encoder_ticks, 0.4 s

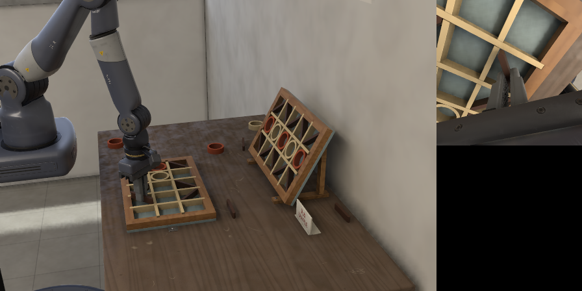R joints 30 51 113 0 16 15, 346 -167 40, 0 0 -100, -71 -71 0, 7. Torso joints 587. Base. Camera 283 -1470 755, 19 89 -41, 98 -22 -2
2394,2629,3330,2050,2230,2214,7,587,0,0,2048

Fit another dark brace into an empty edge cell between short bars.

2395,2655,3323,2052,2212,2251,0,587,0,0,2048
